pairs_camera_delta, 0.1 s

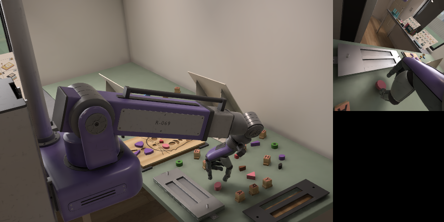R 174 225 1471, 9 90 42, -95 -5 32, 17, tips 15 22 122, 15 73 123, 6 36 87, -9 31 78, -18 32 70. Base. Camera 883, -9 -90 -42

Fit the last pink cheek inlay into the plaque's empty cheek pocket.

position x=+1 y=+18 z=+9 rotation rx=+0.0 ry=+0.4 rz=+0.3 grip=+1 thumb thumb_x=+0 thumb_y=+0 thumb_z=+0 index index_x=+0 index_y=+1 index_z=+0 middle middle_x=+0 middle_y=+0 middle_z=+0 ring ring_x=+0 ring_y=+0 ring_z=+0 little little_x=+1 little_y=+0 little_z=+0 | base forward=+0 left=+0 turn_left=+0.0
